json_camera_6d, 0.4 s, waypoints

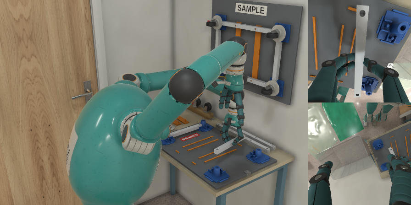R 274 36 1220, 3 93 38, -20 -36 91, 126, tips 0 -75 146, 12 74 147, -12 74 147. L 365 185 1635, -1 93 36, 70 27 -67, 14, tips 0 15 144, 12 -16 146, -12 -16 146. Base. Camera 1691, -3 -93 -38
{"right": {"position": [0.274, 0.036, 1.220], "rotation": [-0.979, 0.102, -0.174, -0.200, -0.363, 0.910], "gripper": 0.126, "thumb": [0.000, -0.075, 0.146], "index": [0.012, 0.074, 0.147], "middle": [-0.012, 0.074, 0.147]}, "left": {"position": [0.365, 0.185, 1.635], "rotation": [0.717, -0.246, 0.652, 0.697, 0.265, -0.667], "gripper": 0.014, "thumb": [0.000, 0.015, 0.144], "index": [0.012, -0.016, 0.146], "middle": [-0.012, -0.016, 0.146]}, "base": [0.000, 0.000, 0.000]}

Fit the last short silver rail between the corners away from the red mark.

{"right": {"position": [0.274, 0.036, 1.220], "rotation": [-0.979, 0.103, -0.174, -0.200, -0.364, 0.910], "gripper": 0.126, "thumb": [0.000, -0.075, 0.146], "index": [0.012, 0.074, 0.147], "middle": [-0.012, 0.074, 0.147]}, "left": {"position": [0.387, 0.219, 1.563], "rotation": [0.841, -0.187, 0.507, 0.540, 0.328, -0.775], "gripper": 0.000, "thumb": [0.000, -0.011, 0.129], "index": [0.012, 0.008, 0.135], "middle": [-0.012, 0.007, 0.135]}, "base": [0.000, 0.000, 0.000]}
